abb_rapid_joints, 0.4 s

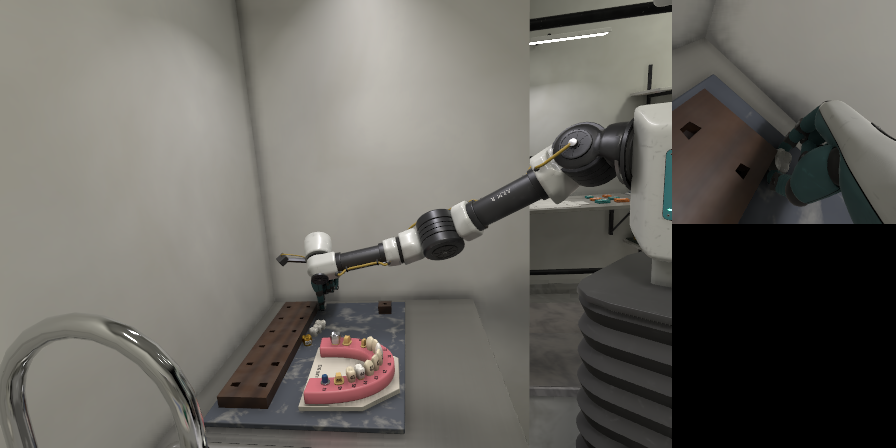R joints 27 53 37 9 -80 92, 263 -793 29, 0 0 -100, -59 -81 0, 10, tips 15 30 124, 15 66 125, 6 44 65, -9 41 58, -21 40 52. Torso joints 441. Base. Camera 829 177 486, -54 -82 -19, -82 56 -9
MoveAbsJ [27.0,53.0,36.8,8.7,-79.9,92.1], vmax, fine, tool0;
g_MoveTo 9.7;
Set_thumb [15.1,30.0,123.9];
Set_index [14.9,65.8,125.3];
Set_middle [6.5,43.5,64.8];
Set_ring [-9.4,40.9,57.5];
Set_little [-21.1,39.8,52.1];
Set_torso [441.1];
Set_base [0.0,0.0,0.0];

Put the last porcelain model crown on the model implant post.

MoveAbsJ [22.3,56.0,44.9,13.4,-84.7,92.5], vmax, fine, tool0;
g_MoveTo 0.0;
Set_thumb [16.1,44.6,119.5];
Set_index [17.2,50.5,121.0];
Set_middle [6.5,44.5,63.1];
Set_ring [-10.4,41.8,56.6];
Set_little [-21.1,40.8,51.3];
Set_base [0.0,0.1,0.0];
